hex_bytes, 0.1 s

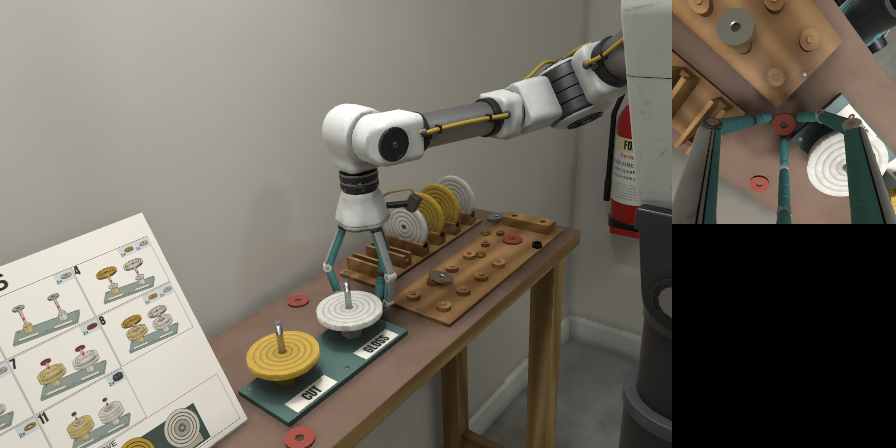R 5 509 842, 0 100 -1, -49 0 -87, 44, tips 0 -28 200, 25 14 199, -24 14 199. Base. Camera 515, -4 39 92, 99 10 0

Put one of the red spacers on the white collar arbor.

8017FD80F800800800CCC800800800800800800800800800800800800
